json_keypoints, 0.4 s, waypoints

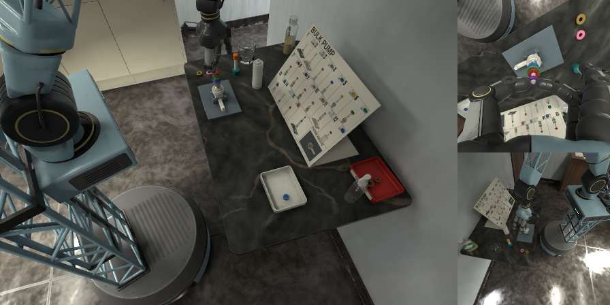R 570 152 925, 0 -1 -100, 72 69 -1, 10, tips 0 -18 158, 30 94 176, 0 15 160, -30 94 176. Camera 202 -561 1551, 27 48 -83, 84 -54 -4
{"arm": {"points": [570.1, 152.5, 1045.4, 558.9, 141.5, 925.5, 580.6, 162.2, 925.3], "thumb": [0.0, -18.2, 158.0], "index": [30.3, 94.3, 176.4], "middle": [0.0, 15.0, 160.3], "ring": [-30.3, 94.5, 175.8]}}

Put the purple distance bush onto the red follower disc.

{"arm": {"points": [571.1, 151.6, 1024.1, 562.8, 144.4, 904.2, 577.4, 158.1, 904.0], "thumb": [0.0, -16.8, 157.5], "middle": [0.0, 11.5, 158.2]}}
